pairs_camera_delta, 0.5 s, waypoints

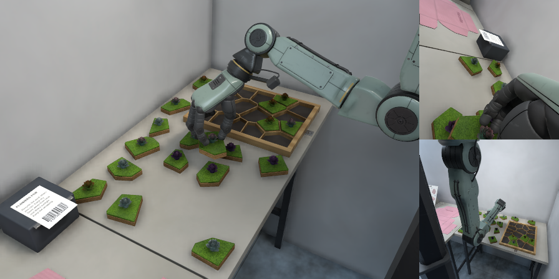R 7 -10 976, -2 81 58, -96 16 -25, 25, tips 19 32 149, 30 77 150, 8 76 150, -13 51 70. Base. Camera 671, 2 -80 -59

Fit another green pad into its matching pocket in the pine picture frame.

position x=+58 y=-95 z=+131 rotation rx=+0.0 ry=+27.6 rz=+19.8 grip=-15 thumb thumb_x=+0 thumb_y=+6 thumb_z=-1 index index_x=+0 index_y=-3 index_z=-1 middle middle_x=+0 middle_y=-4 middle_z=-1 ring ring_x=+0 ring_y=+0 ring_z=+0
